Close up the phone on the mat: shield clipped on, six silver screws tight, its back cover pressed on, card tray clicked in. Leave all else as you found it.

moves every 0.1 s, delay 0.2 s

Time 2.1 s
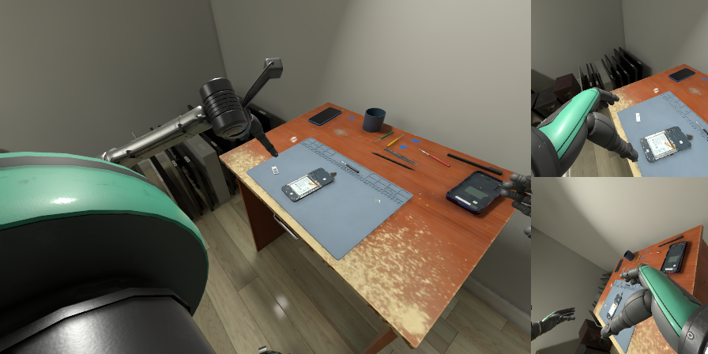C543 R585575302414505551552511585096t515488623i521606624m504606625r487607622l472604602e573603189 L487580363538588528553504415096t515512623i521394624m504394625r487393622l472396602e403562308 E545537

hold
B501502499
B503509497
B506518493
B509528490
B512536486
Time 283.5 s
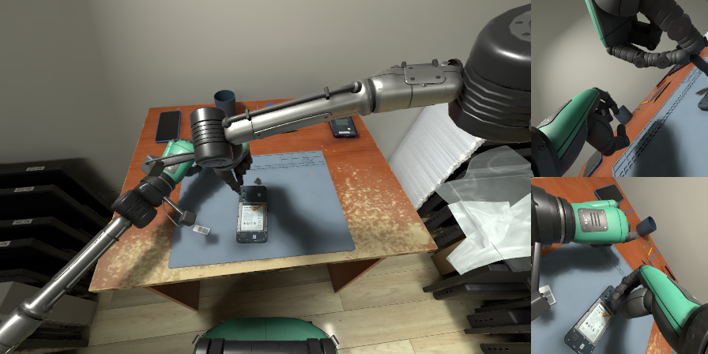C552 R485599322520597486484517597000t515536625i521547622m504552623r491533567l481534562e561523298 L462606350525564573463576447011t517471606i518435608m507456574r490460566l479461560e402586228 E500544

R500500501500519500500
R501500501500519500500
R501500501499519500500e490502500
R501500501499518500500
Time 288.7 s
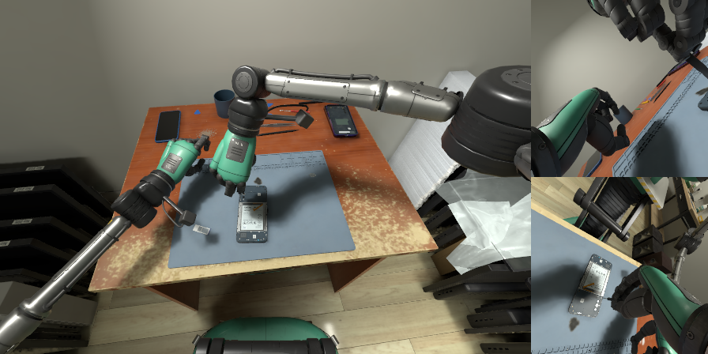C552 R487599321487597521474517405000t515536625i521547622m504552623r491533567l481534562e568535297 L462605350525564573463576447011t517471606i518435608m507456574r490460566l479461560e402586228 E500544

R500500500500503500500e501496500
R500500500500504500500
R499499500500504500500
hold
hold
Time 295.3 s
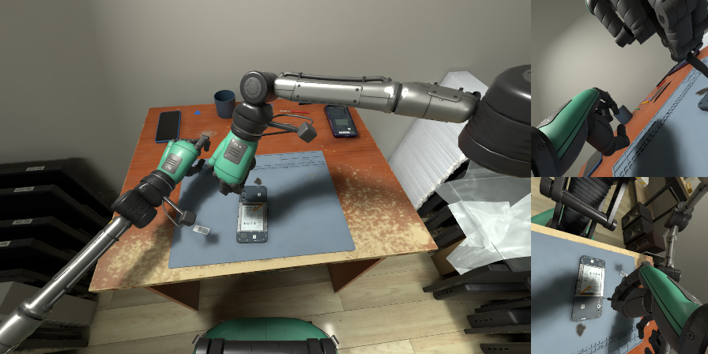C552 R487599321493597524449517416000t515536625i521547622m504552623r491533567l481534562e573534296 L462606350525564573463576447011t517471606i518435608m507456574r490460566l479461560e402586228 E500544

hold
hold
R500500500500502500500
R499499500500504500500e502496500
R499499499501505500500
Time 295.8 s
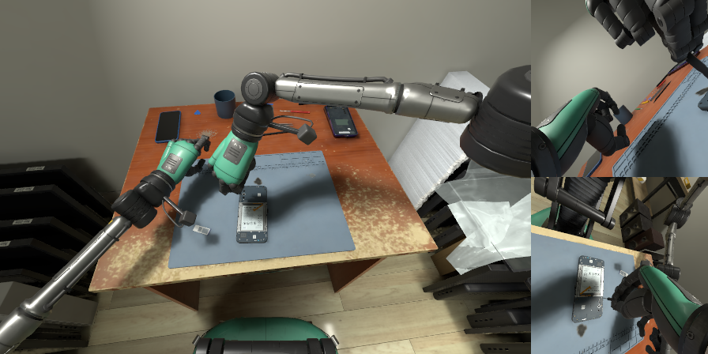C552 R487599321494597524446517417000t515536625i521547622m504552623r491533567l481534562e573534296 L462606350525564573463576447011t517471606i518435608m507456574r490460566l479461560e402586228 E500544

R500499499501504500500
R500500500
hold
R500500500
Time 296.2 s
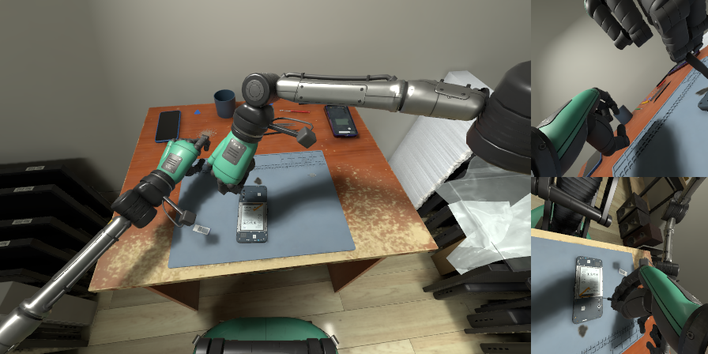C552 R487599321495597525442518421000t515536625i521547622m504552623r491533567l481534562e574533296 L462605350525564573463576447011t517471606i518435608m507456574r490460566l479461560e402586228 E500544

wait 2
R500500499500502500500
R500500499500504500500
R500500500500505500500
R500499500500504500500
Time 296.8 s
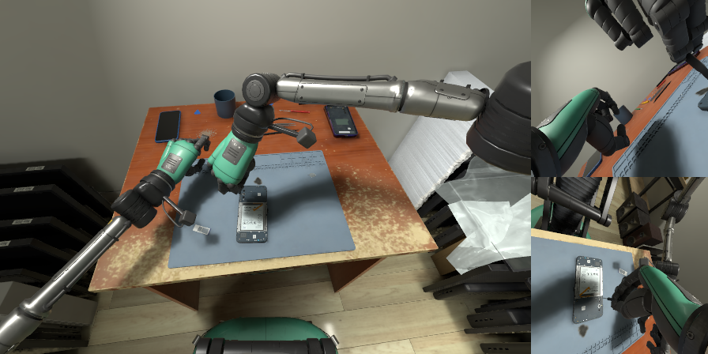C552 R487599321496597525441518421000t515536625i521547622m504552623r491533567l481534562e574533296 L462605350525564573463576447011t517471606i518435608m507456574r490460566l479461560e402586228 E500544

hold
hold
hold
R500500500
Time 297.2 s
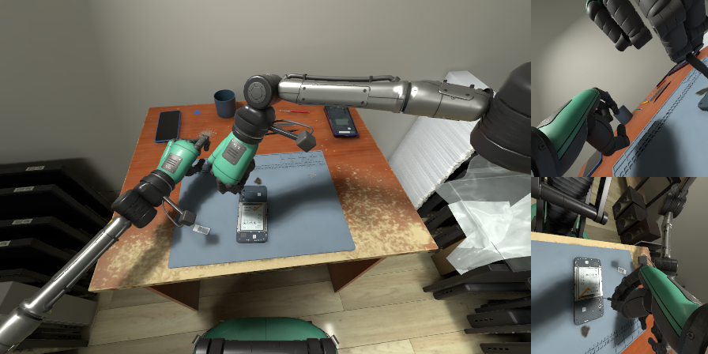C552 R487599321497597525437518424000t515536625i521547622m504552623r491533567l481534562e575532296 L462605350525564573463576447011t517471606i518435608m507456574r490460566l479461560e402586228 E500544

hold
R500501500
hold
R500501500
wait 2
R500500499
